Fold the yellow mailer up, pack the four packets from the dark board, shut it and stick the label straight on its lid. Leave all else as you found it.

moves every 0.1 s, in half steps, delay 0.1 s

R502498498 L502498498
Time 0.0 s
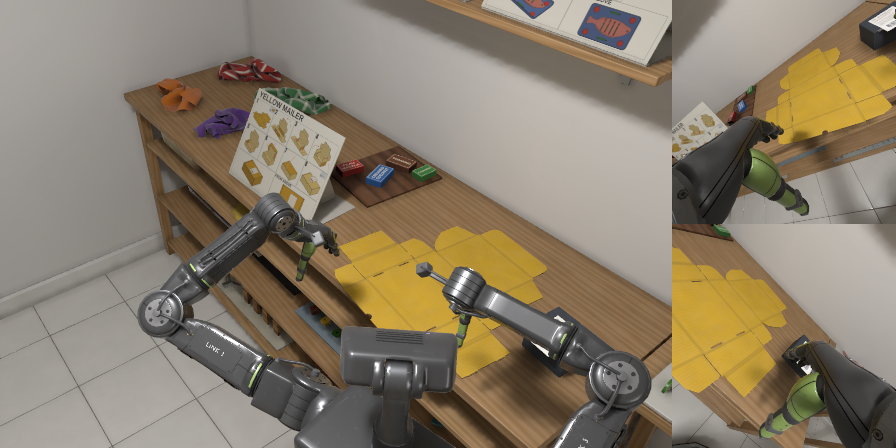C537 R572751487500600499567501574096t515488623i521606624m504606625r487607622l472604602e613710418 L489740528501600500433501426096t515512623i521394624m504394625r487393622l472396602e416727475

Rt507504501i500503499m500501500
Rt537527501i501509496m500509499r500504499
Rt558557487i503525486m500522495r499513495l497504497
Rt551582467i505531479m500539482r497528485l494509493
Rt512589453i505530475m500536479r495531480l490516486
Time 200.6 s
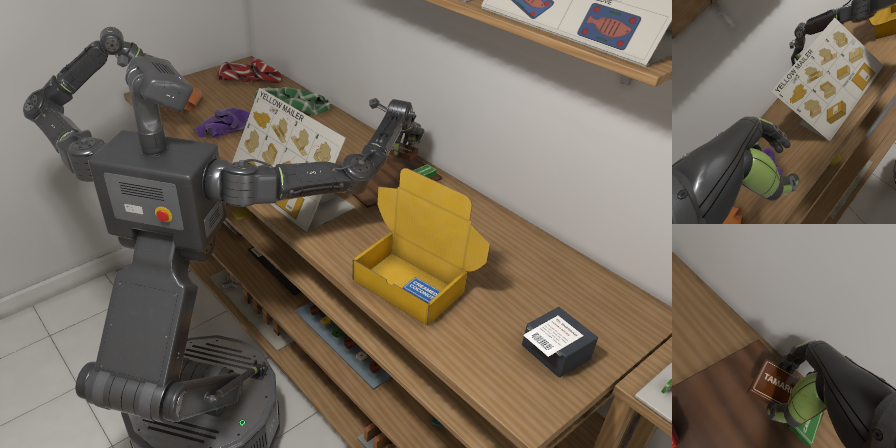C537 R554771709489599509559500581050t515513624i523578625m506578625r490541557l479541552e512737618 L370721707513599504405514473040t515481624i523426625m507426625r490460566l479461560e283722681

R498378492e496444514
R490372489501500498500e494438515
R480372486503500499500e494442510
R470376480
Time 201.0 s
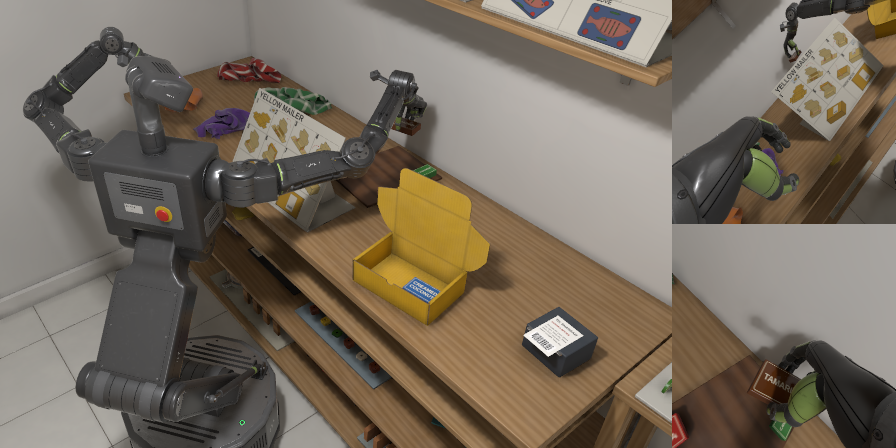C537 R554746708490599510559498581050t515513624i523578625m506578625r490542556l478542551e512726621 L370721707513599504405514472040t515481624i523426625m507426625r490460566l479461560e283722681

R460378477501500498500
R448388474
R434396470501500498500
R416410469
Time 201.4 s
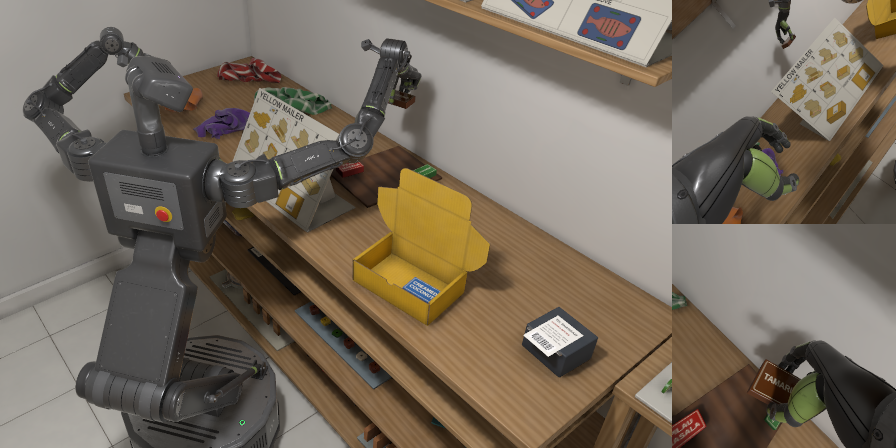C537 R544718703491599511559497581050t515513624i523578625m506578625r490542556l478542551e511714621 L370722707513599504405514472040t515481624i523426625m507426625r490460566l479461560e283722681

R404422469
R392438474
R383450482499500502500e494480503
R378462495e487478518
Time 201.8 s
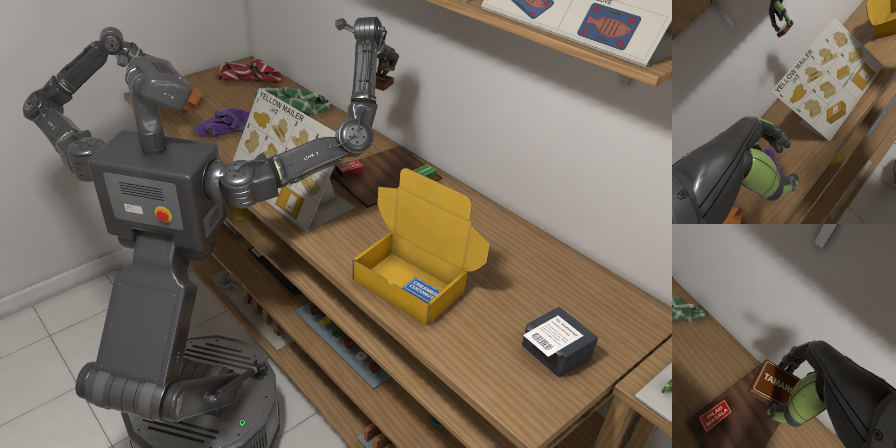C537 R526704698492599511559496580050t515513624i523578625m506578625r490542556l478542551e511711620 L370721707513599504405514473040t515481624i523426625m507426625r490460566l479461560e283722681

R377468509e480466526
R380470527496498502500e470448527
R387470542495498504500e459436534
R407470552e450444549
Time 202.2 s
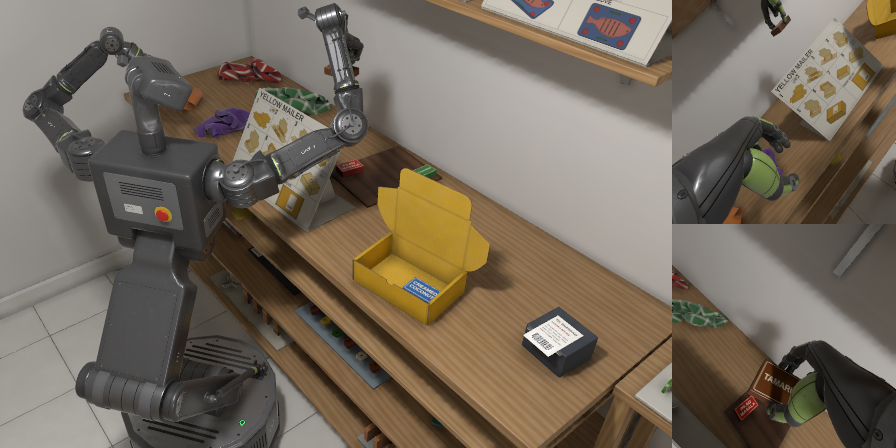C537 R500697700491599510559497581050t515513624i523578625m506578625r490542556l478542551e507704624 L370722707513599504405514473040t515481624i523426625m507426625r490460566l479461560e283722681

R427470552498500503500e449460551
R460482532
R488492509
hold
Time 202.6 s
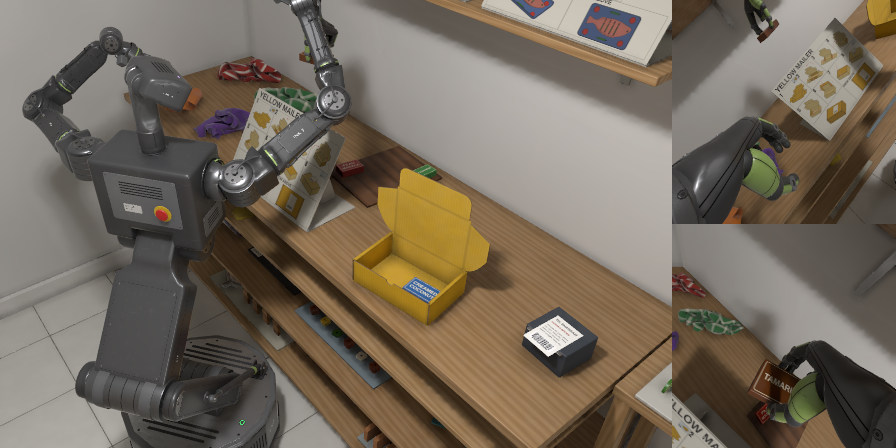C537 R484692710489599508559500581050t515513624i523578625m506578625r490542556l478542551e497694633 L369722707513599504405514472040t515481624i523426625m507426625r490460566l479461560e283722681

hold
hold
hold
hold
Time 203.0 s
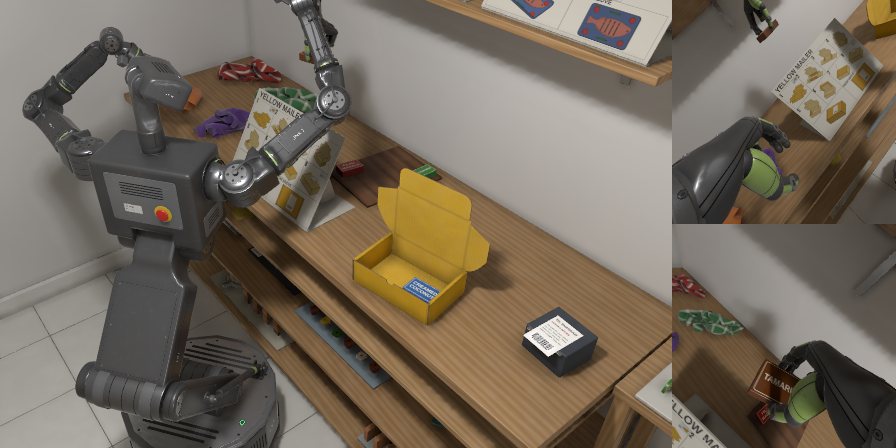C537 R485692710489599508559500581050t515513624i523578625m506578625r490542556l478542551e497695633 L370721707513599504405514473040t515481624i523426625m507426625r490460566l479461560e283722681

R501500498
hold
hold
R499496497
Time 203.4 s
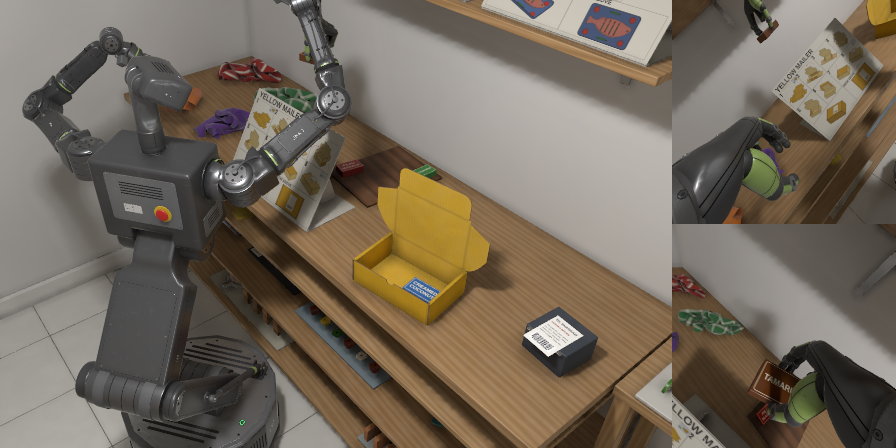C537 R485692710489599508559500581050t515513624i523578625m506578625r490542556l478542551e497695633 L370722707513599504405514472040t515481624i523426625m507426625r490460566l479461560e283722681

hold
B499500497
B497499488
B494498475
B490496462
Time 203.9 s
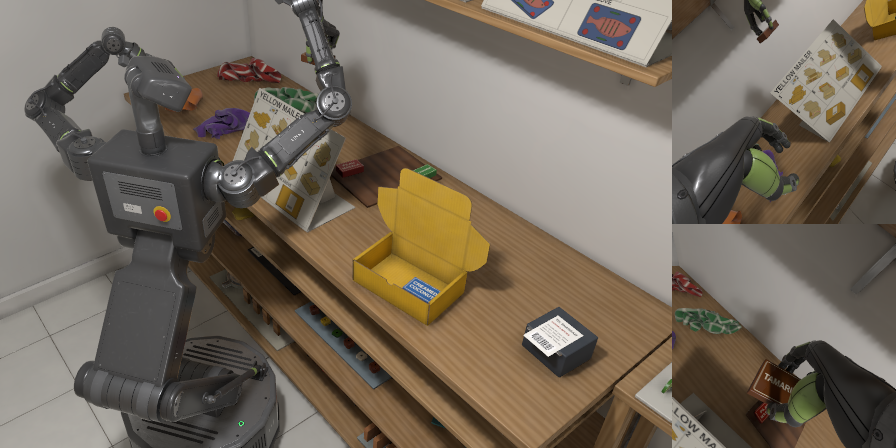C537 R487692707489599508561500579050t515513624i523578625m506578625r490542556l478542551e498695631 L372722707513599503404514475040t515481624i523426625m507426625r490460566l479461560e284722682

B487495450
B485495440
B483495433
B482494428
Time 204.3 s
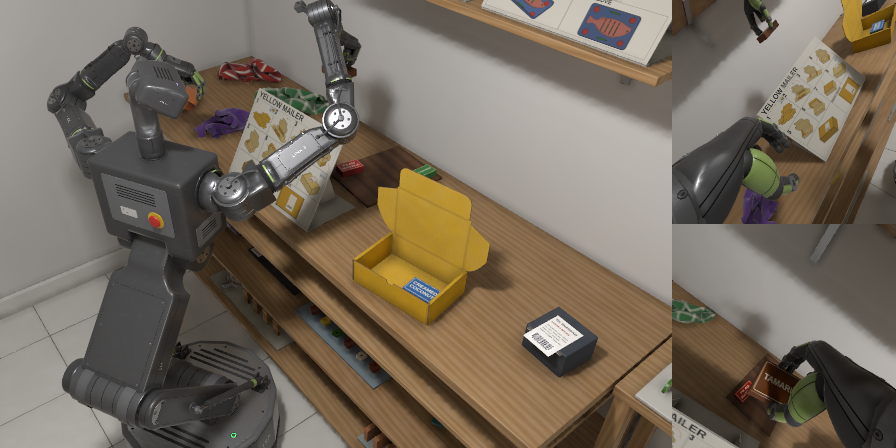C537 R504692682490599510573500568050t515513624i523578625m506578625r490542556l478542551e502695609 L390721700514599501401514490040t515481624i523426625m507426625r490460566l479461560e297722690

B481494425
B481494425
B481494427
B483494432
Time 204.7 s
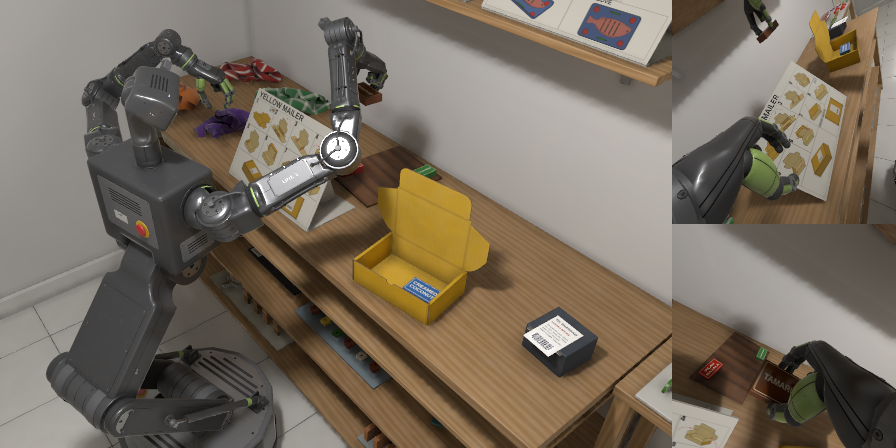C537 R520692645493599512586500550050t515513624i523578625m506578625r490542556l478542551e502695574 L413721688513599498402514513040t515481624i523426625m507426625r490460566l479461560e320722698

B485495439
B487496448
B489497459
B493497472
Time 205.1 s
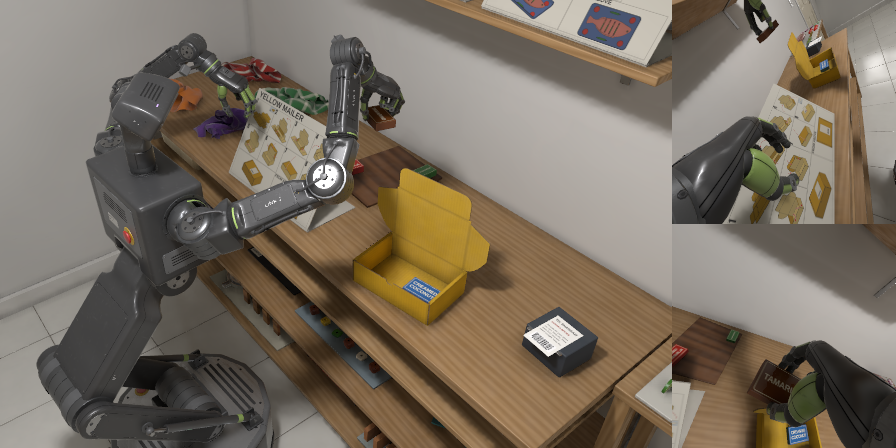C537 R527692613495599514594500535050t515513624i523578625m506578625r490542556l478542551e496695545 L429721674513599496405513530040t515481624i523426625m507426625r490460566l479461560e341722701

B496498485
hold
hold
hold
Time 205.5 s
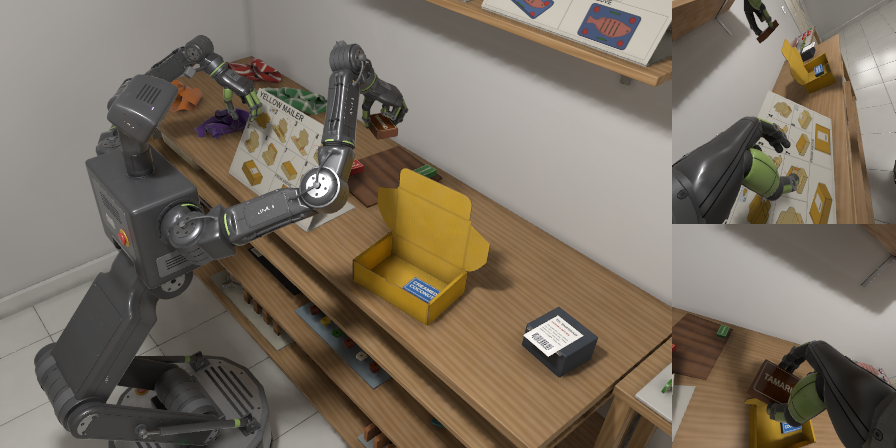C537 R528692606495599514595500531050t515513624i523578625m506578625r490542556l478542551e493695537 L432722671513599495407514533040t515481624i523426625m507426625r490460566l479461560e347722701

hold
hold
hold
hold
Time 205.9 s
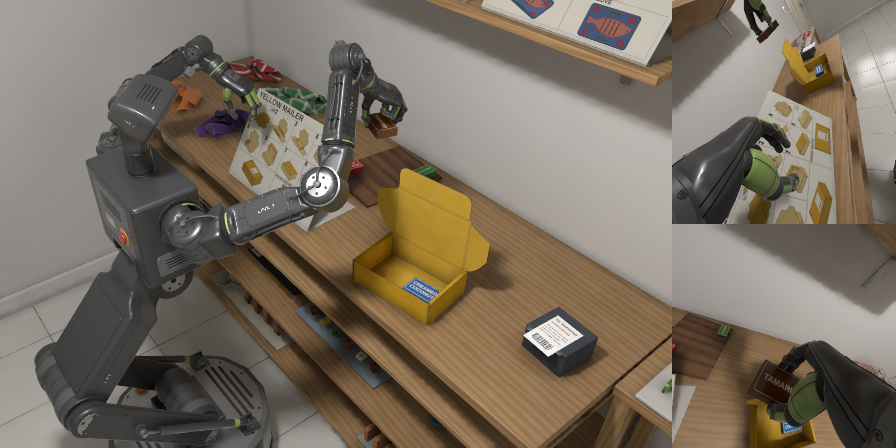C537 R527692606496599513595500531050t515513624i523578625m506578625r490542556l478542551e493695537 L432722671513599495407514533040t515481624i523426625m507426625r490460566l479461560e346722701

hold
R499514468498494504500
R500534434497488508500
R504552411497484510500
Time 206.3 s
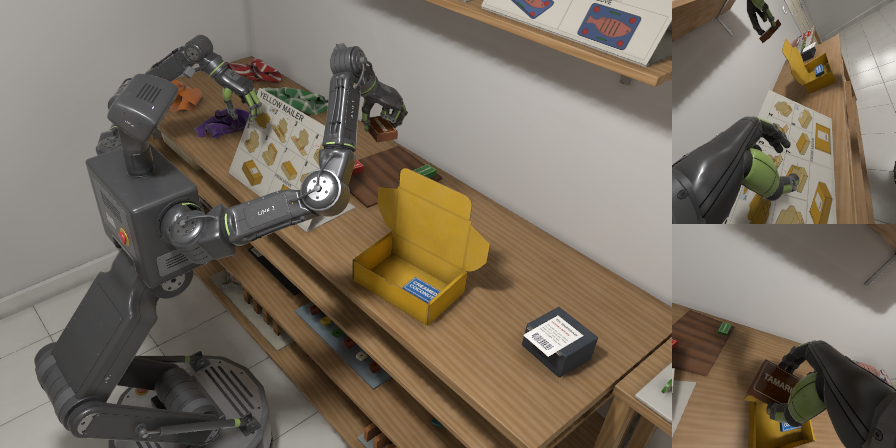C537 R527694602493599512594502534050t515513624i523578625m506578625r490542556l478542551e493696534 L432722671513599495407514533040t515481624i523426625m507426625r490460566l479461560e346722701

R506562407497480510500
R508572411497478508500
R511578421497478506500
R518586430496480504500
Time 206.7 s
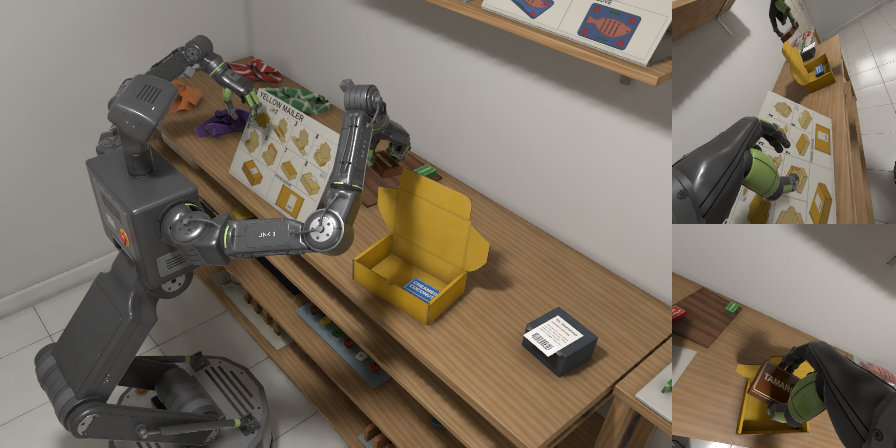C537 R529709583485599508588509547050t515513624i523578625m506578625r490542556l478542551e495708516 L432721671513599495407514533040t515481624i523426625m507426625r490460566l479461560e346722701

R524590438498480502500e479546426
R531592443500480500500
R535592449502480498500
R542594456504482496500
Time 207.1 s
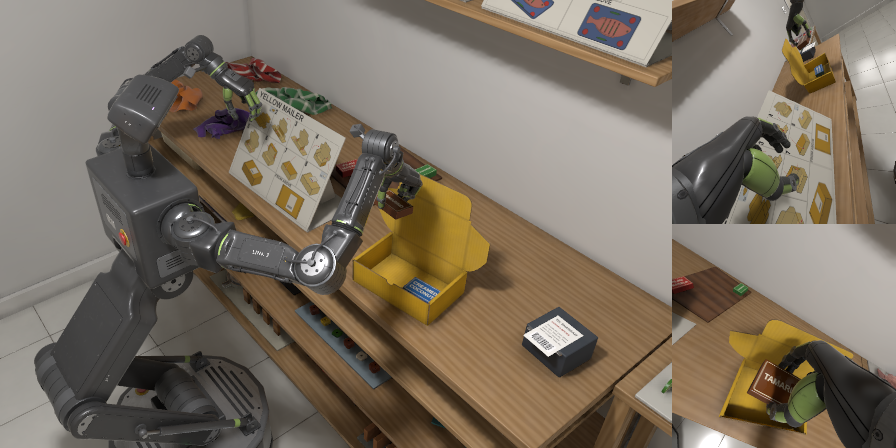C537 R535730569483598505580510560050t515513624i523578625m506578625r490542556l478542551e490719500 L432722671513599495407514533040t515481624i523426625m507426625r490460566l479461560e346722701

R548592459503486494500t500519497i500491499m499492499r500501500
R553590461505486493500
R555588463507486491500
R553580467507488491500
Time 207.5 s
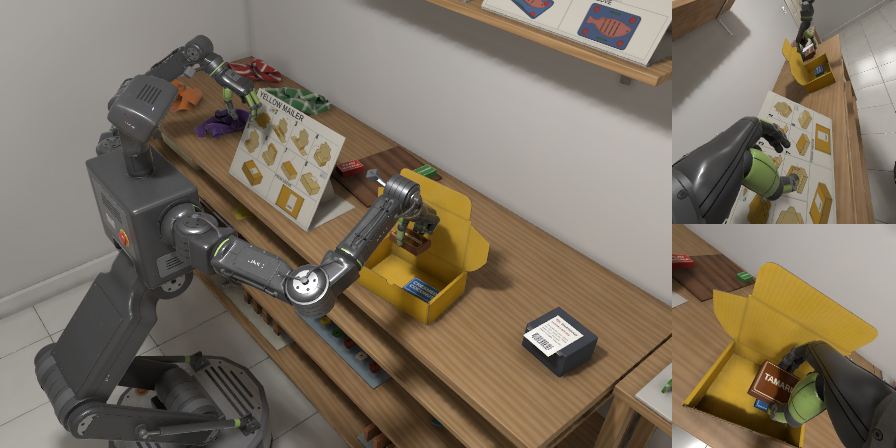C537 R546750561486599507572505569050t514513624i524578625m506578626r490543556l478542551e486726491 L432721671513599495407514533040t515481624i523426625m507426625r490460566l479461560e347722701

R546564472505492493500
R527534483504496496500
R508508495
hold
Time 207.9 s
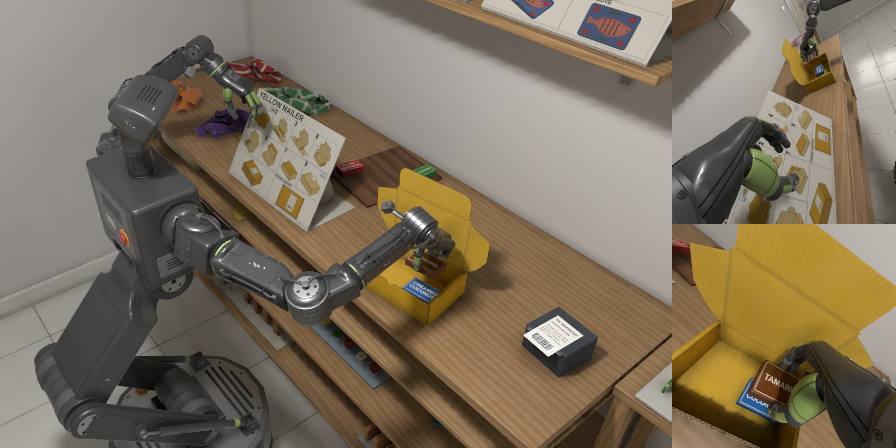C537 R555762556490599510568500573050t514513624i524578625m506579626r490543556l478542551e485730489 L432721671513599495407514533040t515481624i523426625m507426625r490460566l479461560e347722701

hold
Rt502518498m500491498
hold
R496496502
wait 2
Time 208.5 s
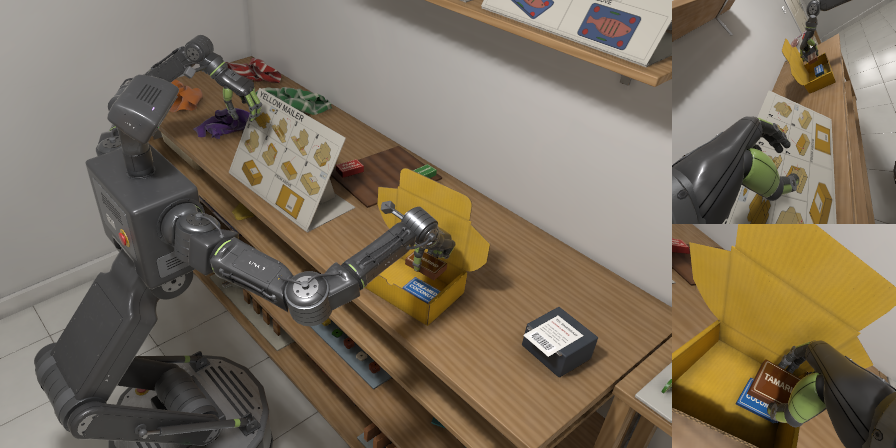C537 R555762556490599510568500573050t514513624i524578625m506578626r490543556l478542551e485730489 L432721671513599495407514533040t515481624i523426625m507426625r490460566l479461560e347722701

R496494500
hold
Rt503518497
R498514500
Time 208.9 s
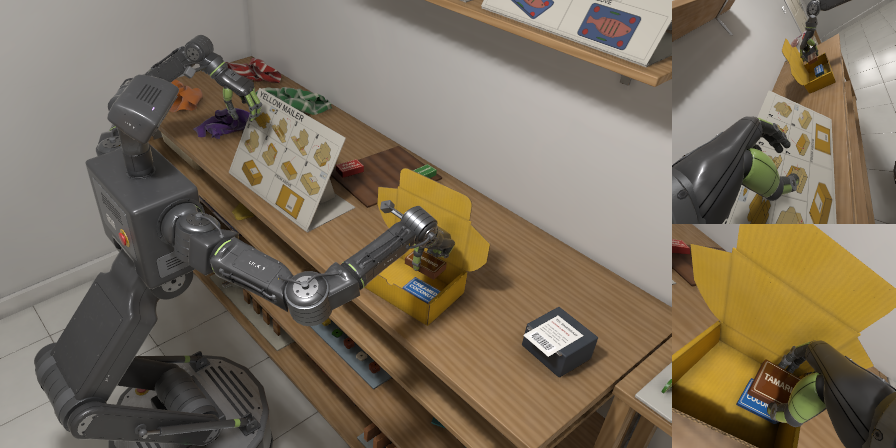C537 R554762556490599510568500573050t514513624i524578625m506578626r490543556l478542551e485730489 L432721671513599495407514533040t515481624i523426625m507426625r490460566l479461560e347722701

R498546500
R498568498
R498574498
R498562500
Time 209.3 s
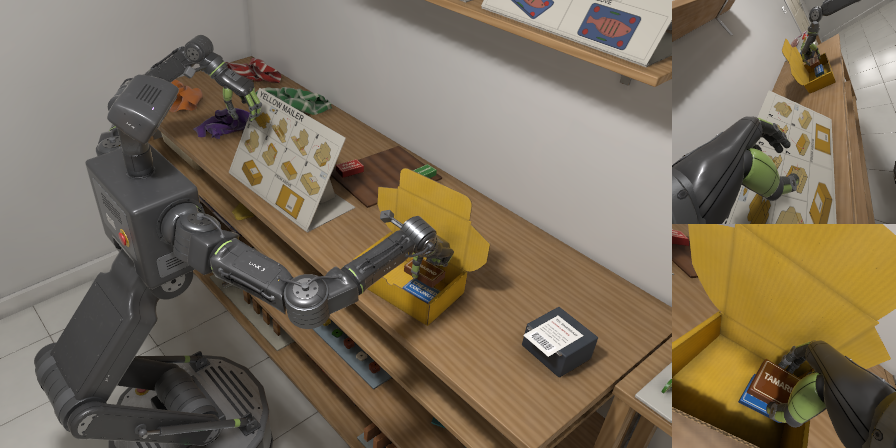C537 R554771556490599510568500573050t516513624i524578625m506578626r490543556l478542551e484732488 L432721671513599495407514533040t515481624i523426625m507426625r490460566l479461560e347722701

R498546500e500504500
R498526500t501515498i499492499m500492498e502500502
Rt500514498m500493498e500500500
R498500500t500507500i500496500m500497500
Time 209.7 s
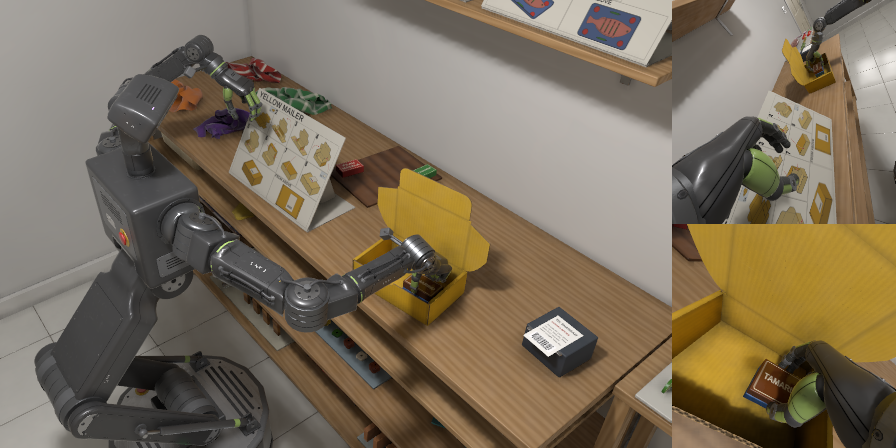C537 R555782556490599510568500573050t516513624i524578625m506578625r490543556l478542551e483733488 L432721671513599495407514533040t515481624i523426625m507426625r490460566l479461560e346722701

Rt500501500i501500500m500500501
R498500500t500498500i500502500m500502500
Rt500497500i500505500m500504500
Rt500494500i499508500m500508499r500499502l500499501
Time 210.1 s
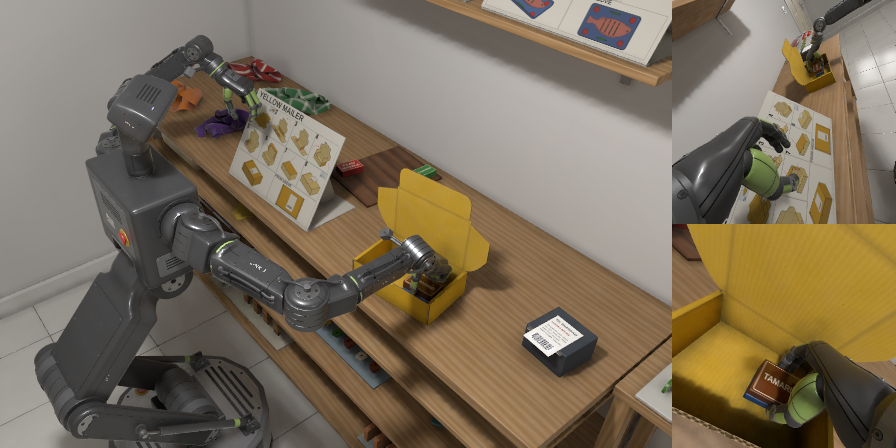C537 R555782556490599510568500573055t516510624i524580625m507580626r490543556l478542551e483733488 L432722671513599495407514533040t515481624i523426625m507426625r490460566l479461560e347722701

Ri500506500r500498504l500498505
Rt500498500m500504500r500499503l500499504
Rr500499506l501498504
Rr500499505l501499504
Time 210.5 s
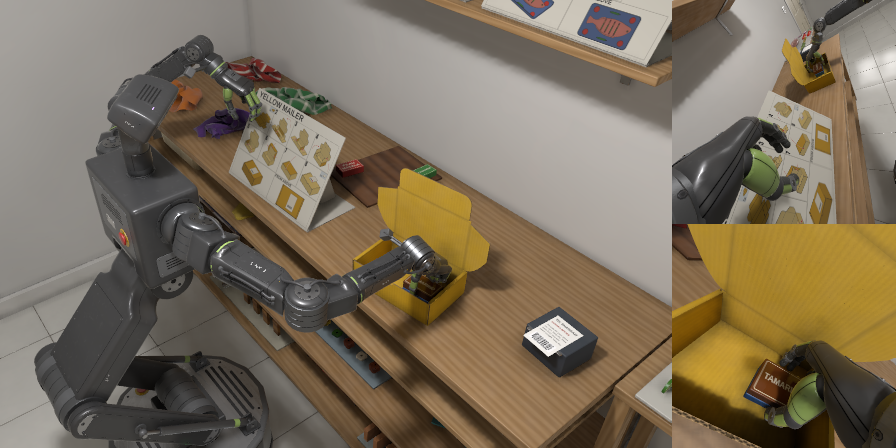C537 R555782556490599510568500573065t516506624i524586625m507587625r490541560l478540555e483733488 L432721671513599495407514533040t515481624i523426625m507426625r490460566l479461560e346722701

Rl501499504
Rr500500502
Rr500500502
Rl500500501
R498484500
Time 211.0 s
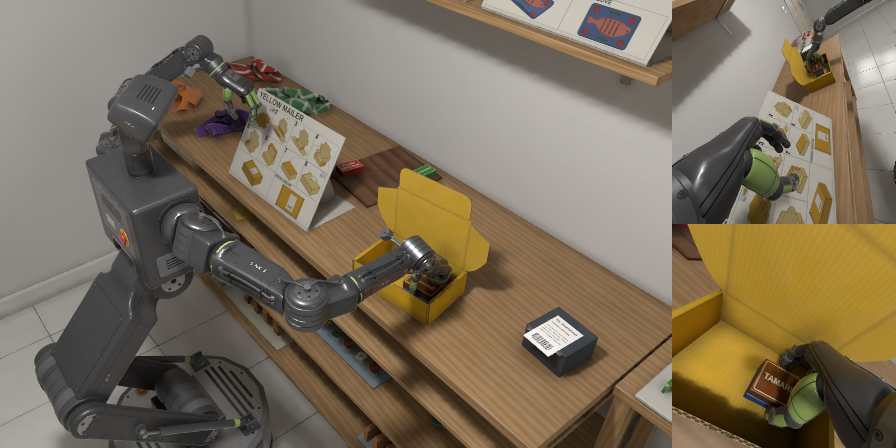C537 R555782556490599510568500573064t516507624i524586625m507587626r490540565l479539559e483733488 L432721671513599495407514533040t515481624i523426625m507426625r490460566l479461560e346722701

R496458500
R496426500t499498500i500503500m500502500
R496400500
R486394499498500502500t500495500i499505500m500505500
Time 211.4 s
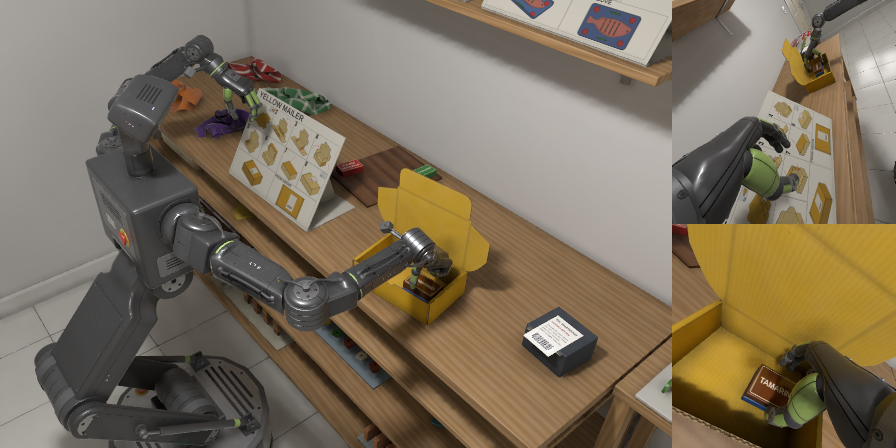C537 R555774556490599510569500573065t515507624i524587625m507587626r490540566l479539559e483732488 L432721671513599495407514533040t515481624i523426625m507426625r490460566l479461560e346722701

R467404495495498507500t500496500
R451406496491498509500t500494500i500505500m500506500
R442396499489498509500
R438388508487496511500t500495500i500505500m500505500e517470527
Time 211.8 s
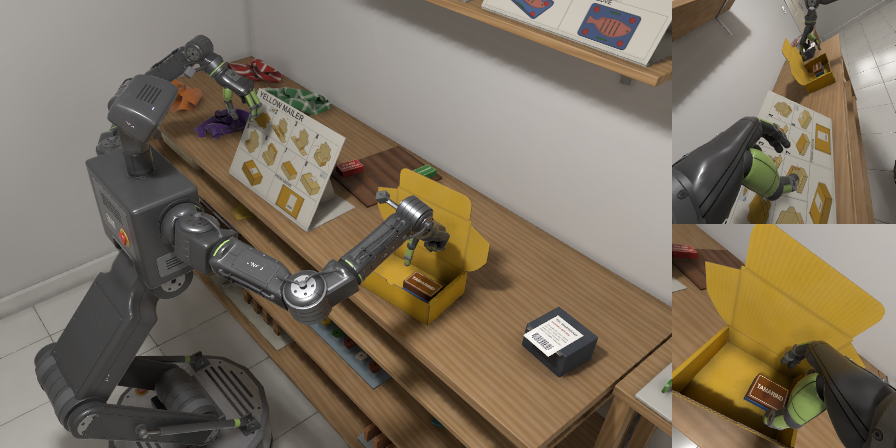C537 R549753555486599506568505573075t515502624i523592625m507592626r490540566l479539560e484728489 L432721671513599495407514533040t515481624i523426625m507426625r490460566l479461560e346722701

R439386518487496511500e526464542
R445386533489498511500t500495500i500505500m500505500e534456559
R452390547489498511500i500504500e533452571
R460392562491498509500t500496500i500504500m500504500e532440585
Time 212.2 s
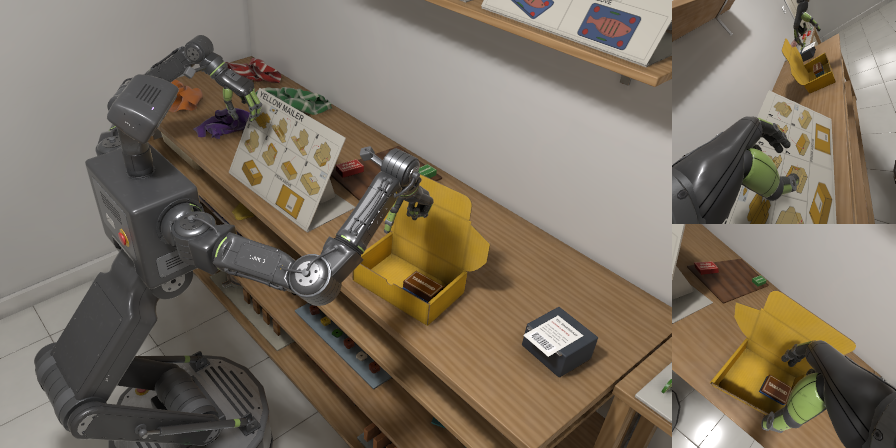C537 R536729558479598497566516573086t515496624i524597625m507597626r490540566l479539560e489721497 L432722671513599495407513533040t515481624i523426625m507426625r490460566l479461560e347722701

R465400578495498507500e524432590
R474410591e512424587
R481420600502500498500e502424584
R488430608505502493500e496434583
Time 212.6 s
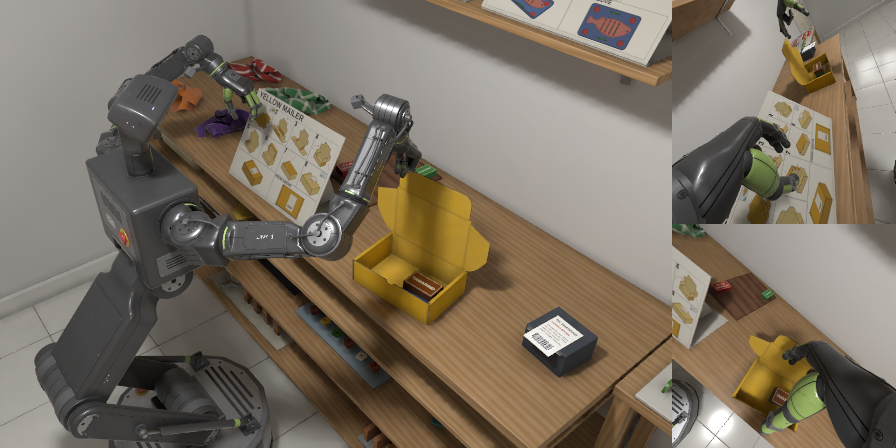C537 R529706577475596493564522573094t515492624i524602625m507601626r490540566l479539559e494702520 L432722671513599495407514533040t515481624i523426625m507426625r490460566l479461560e346722701

R492440609511502489500e493450579
R491448601516504482500
R488456585522504478500
R487468557520502482500
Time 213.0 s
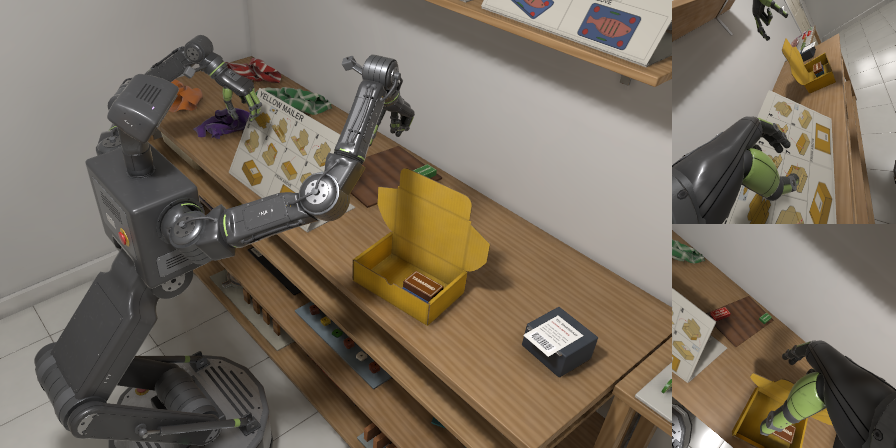C537 R528695598482598500567512573094t515492624i524602625m507601626r490540566l479539560e493695531 L432722671513599495407514533040t515481624i523426625m507426625r490460566l479461560e346722701

R494486523
hold
R500500498
hold
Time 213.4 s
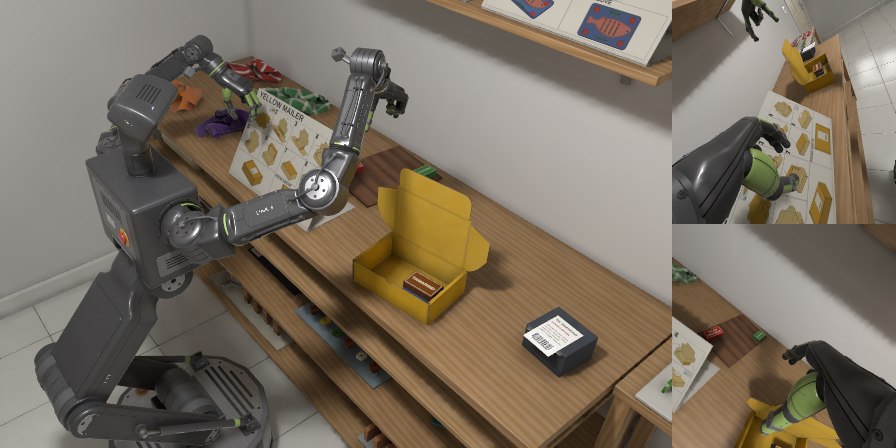C537 R527691606490599509568500573094t515492624i524602625m507601626r490540566l479539560e492694533 L432721671513599495407514533040t515481624i523426625m507426625r490460566l479461560e346722701

hold
hold
R500498496
hold
hold
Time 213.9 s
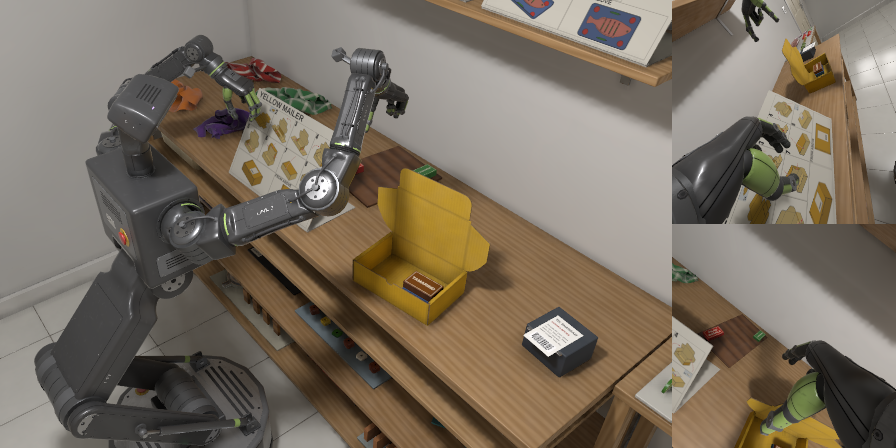C537 R527691606490599509568500573094t515492624i524602625m507601626r490540566l479539560e492695533 L432722671513599495407514533040t515481624i523426625m507426625r490460566l479461560e346722701

hold
hold
B500499505
B501498514
B502497524
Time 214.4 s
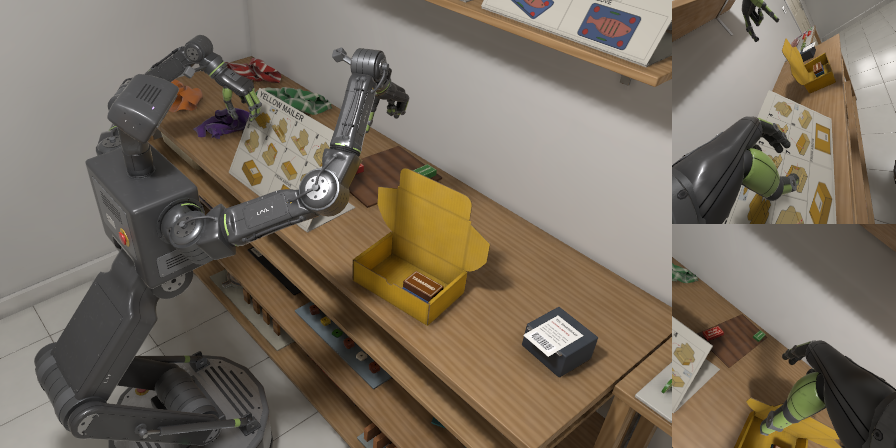C537 R527691607490599509567500574094t515492624i524602625m507601626r490540566l479539560e494695535 L431722671513599496406514532040t515481624i523426625m507426625r490460566l479461560e344722700

R498500498 B503496534
B504494543
B505493551
B505492558
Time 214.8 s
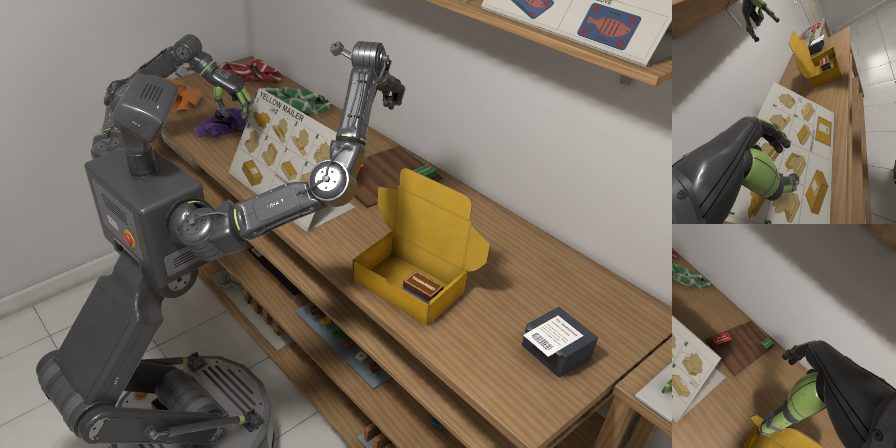C537 R525691620489599508560500580094t515492624i524602625m507601626r490540566l479539560e498695544 L424722675513599497404514524040t515481624i523426625m507426625r490460566l479461560e336722696

B506491565
B507490571
B507490575
B507490578
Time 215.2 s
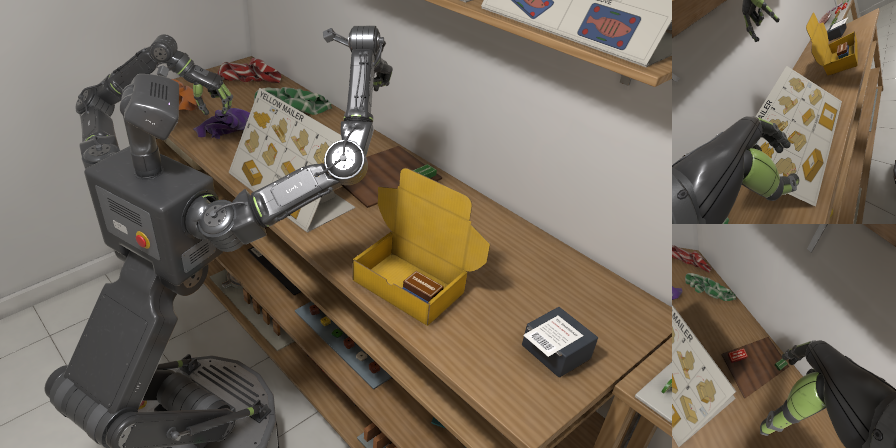C537 R516691650487599505541500591094t515492624i524602625m507601626r490540566l479539560e507695573 L405721681514599500401514502040t515481624i523426625m507426625r490460566l479461560e312722680

B507490580
B507489581
B507489580
B507490578
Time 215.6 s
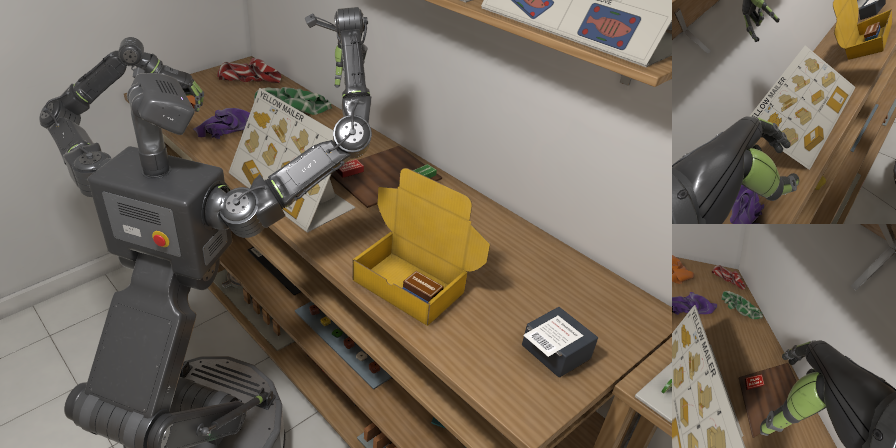C537 R501691676486599502521500598094t515492624i524602625m507601626r490540566l479539560e509695596 L386722683513599503403514481040t515481624i523426625m507426625r490460566l479461560e297722665

B507490575
B507490571
B506491565
B505492559
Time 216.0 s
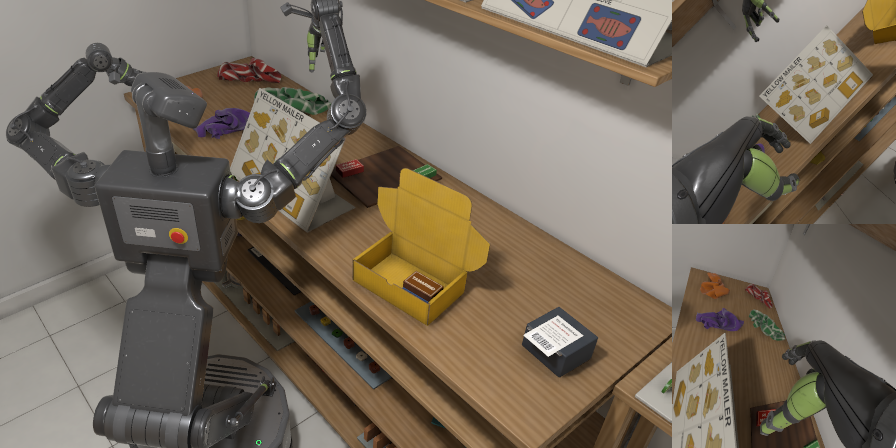C537 R480691700486599499498500600094t515492624i524602625m507601626r490540566l479539560e505695623 L366722681513599506410514459040t515481624i523426625m507426625r490460566l479461560e284722643

B505493551
B504494543
B503496534
B502497524
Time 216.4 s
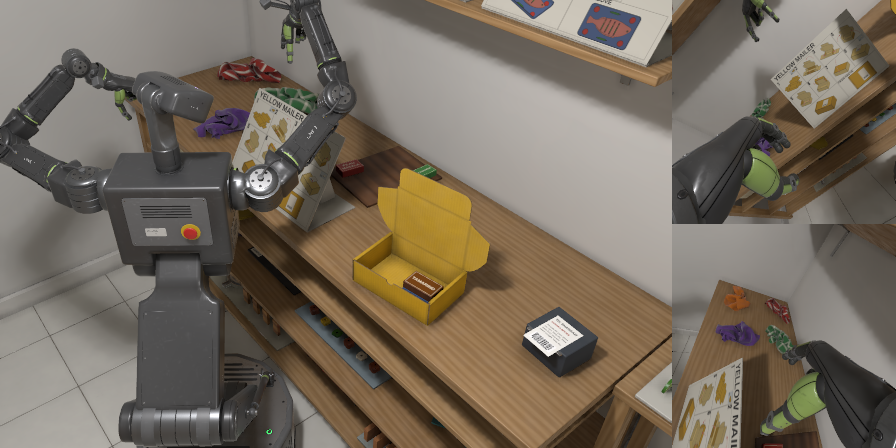C537 R462691713486599497482500598094t515492624i524602625m507601626r490540566l479539560e499695642 L353722676511599508417514445040t515481624i523426625m507426625r490460566l479461560e277722626

B501498514
hold
hold
hold
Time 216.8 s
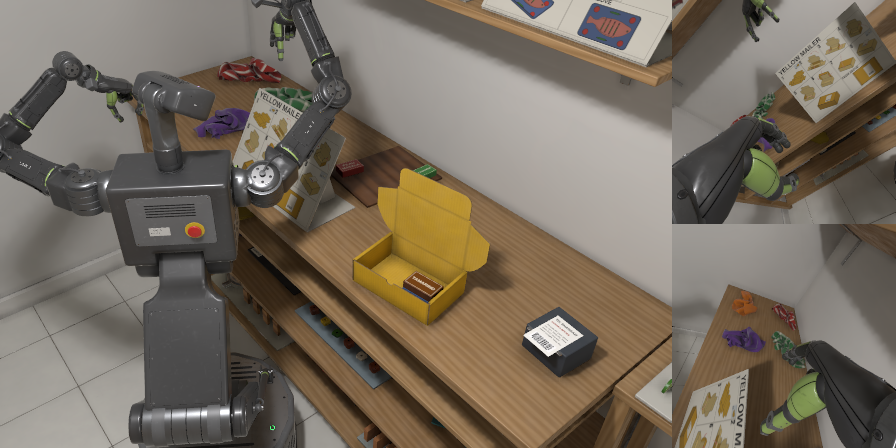C537 R456691717487599496477500597094t515492624i524602625m507601626r490540566l479539560e497695647 L349722675511599508420514441040t515481624i523426625m507426625r490460566l479461560e276722620

hold
R534506503507492499500
R572514508516484500500
R597524511521478501500
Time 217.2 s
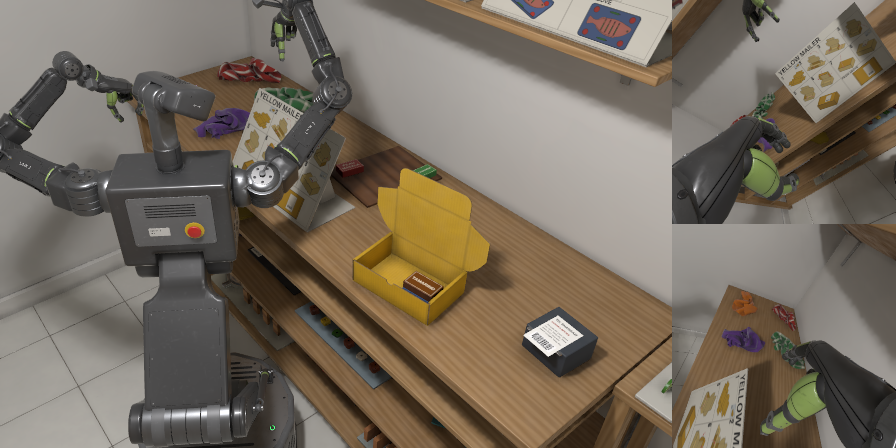C537 R458692717487599498475499597094t515492624i524602625m507601626r490540566l479539560e499696647 L349722675511599508420514442040t515481624i523426625m507426625r490460566l479461560e276722621

R604534510524474501500
R603544506525470502500
R597552501525468502500
R588562497524464501500e546554462
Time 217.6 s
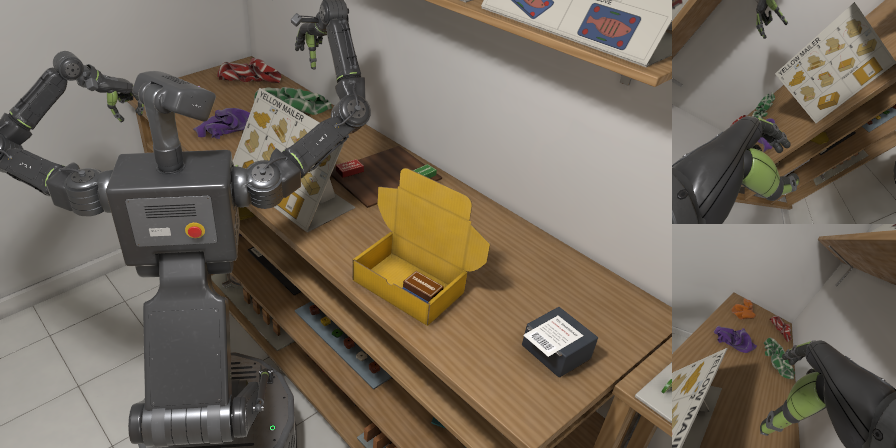C537 R480699720485598512457482589094t515492624i524602625m507601626r490540566l479539560e511707640 L349721675511599508420514442040t515481624i523426625m507426625r490460566l479461560e276722621

R579570495524462501500e539550463
R568578488523460502500
R557578484521462501500
R532548489513476500500
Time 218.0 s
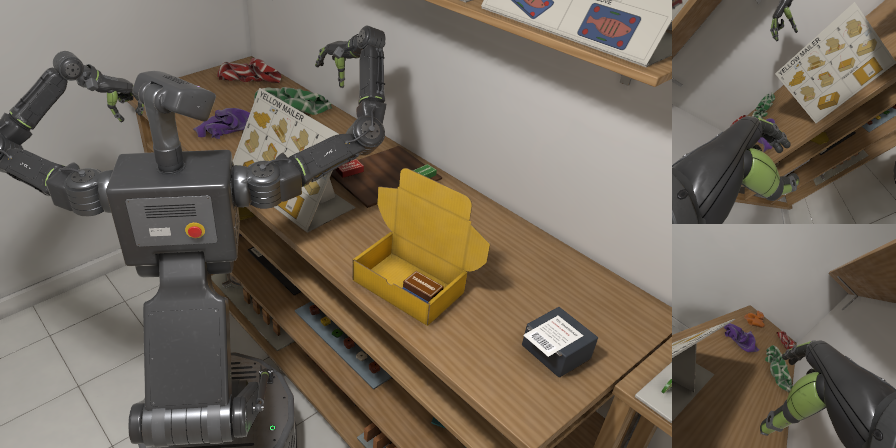C537 R497715720478594524435467569094t515492624i524602625m507601626r490540566l479539560e520719632 L349721675511599508420514442040t515481624i523426625m507426625r490460566l479461560e276722621

R509514495
hold
hold
hold
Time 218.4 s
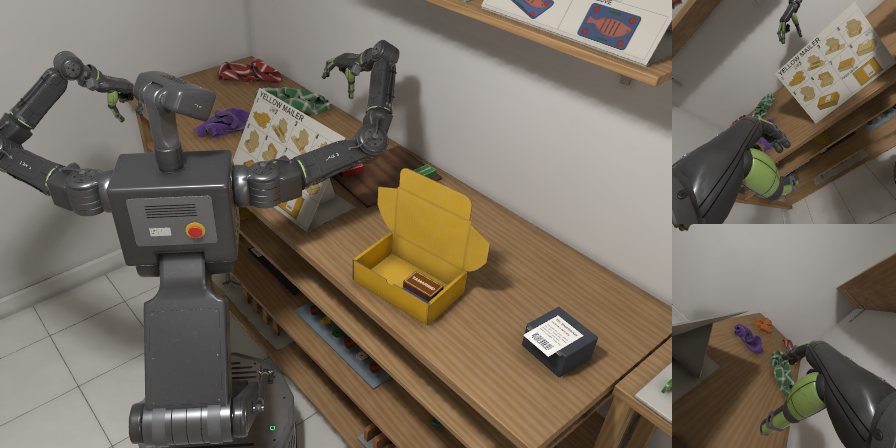C537 R502721719475593527429463560094t515492624i524602625m507601626r490540566l479539560e521722631 L349721675511599508420514442040t515481624i523426625m507426625r490460566l479461560e276722621

hold
R514540489509482498500
R526580478516462497500
R528598471516456494500
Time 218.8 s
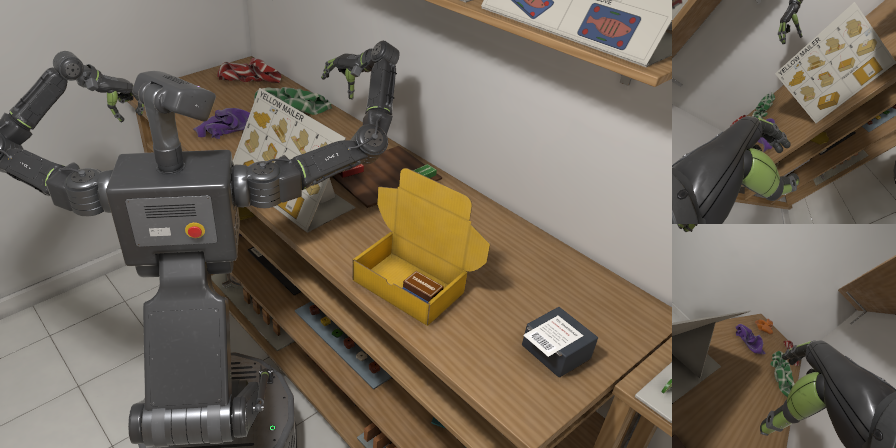C537 R502724718475593528425463555094t515492624i524602625m507601626r490540566l479539560e522724630 L349721675511599508420514442040t515481624i523426625m507426625r490460566l479461560e276722621

R520598468515456493500
R510596465515454490500
R502592465515452487500e497524503
R498588463514450483500e497514505
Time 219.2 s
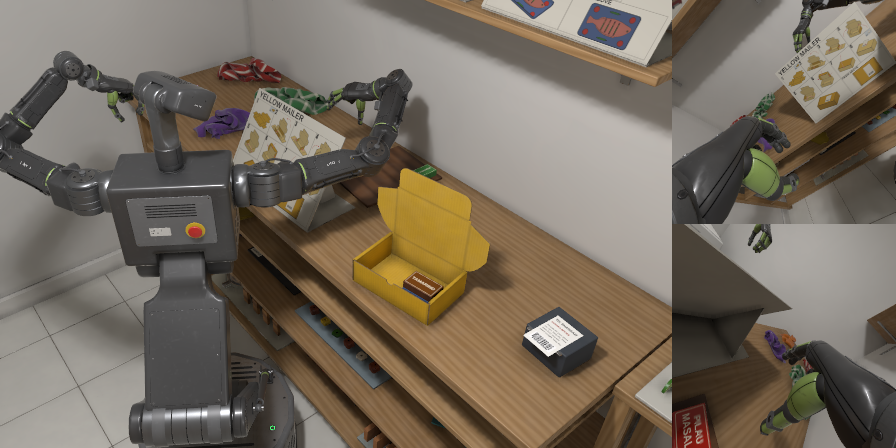C537 R507748711469590530409463518094t515492624i524602625m507601626r490540566l479539560e522733628 L349721675511599508420514442040t515481624i523426625m507426625r490460566l479461560e276722621

R498582463515448477500e494516508
R500568466520448471500e497514505
R507550471522450467500e498508501
R513524479522456467500e500498500
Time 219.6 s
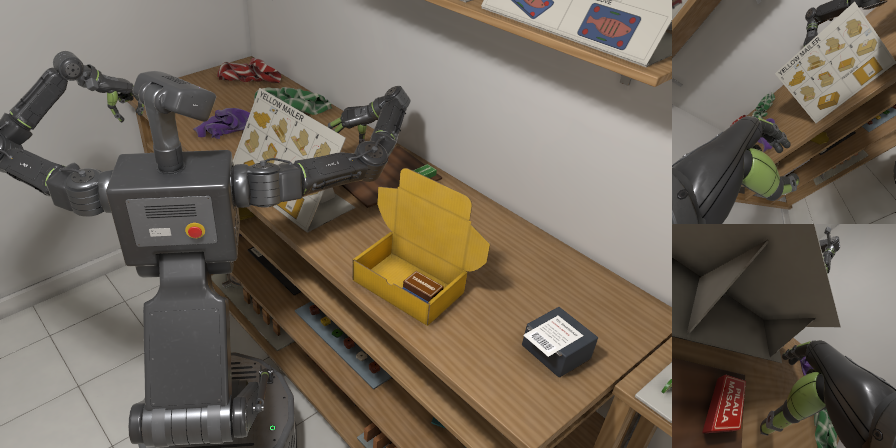C537 R508764704473591530404477483094t515492624i524602625m507601626r490540566l479539560e522735629 L349722675511599508420514441040t515481624i523426625m507426625r490460566l479461560e276722621

R517504486520464473500e500492500
R511494491513480484500e503490497
hold
hold
